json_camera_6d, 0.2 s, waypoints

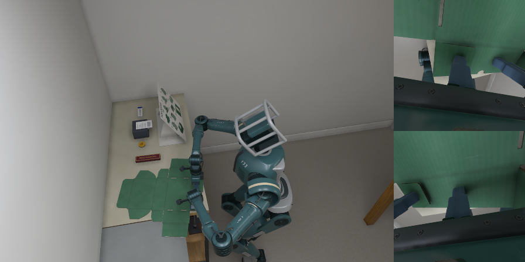R -3 345 1716, 3 87 50, 4 -50 87, 0. L -8 414 1638, 3 41 91, 2 -91 41, 0. Base. Camera 1464, -4 -71 -70
{"right": {"position": [-0.003, 0.345, 1.716], "rotation": [-0.999, 0.006, 0.047, 0.038, -0.500, 0.865], "gripper": 0.000}, "left": {"position": [-0.008, 0.414, 1.638], "rotation": [-0.999, -0.005, 0.040, 0.021, -0.912, 0.409], "gripper": 0.000}, "base": [0.000, 0.000, 0.000]}

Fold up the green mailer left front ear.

{"right": {"position": [-0.019, 0.304, 1.712], "rotation": [-0.999, 0.012, 0.053, 0.038, -0.537, 0.843], "gripper": 0.000}, "left": {"position": [-0.026, 0.403, 1.609], "rotation": [-0.999, -0.003, 0.044, 0.026, -0.842, 0.539], "gripper": 0.000}, "base": [0.000, 0.000, 0.000]}
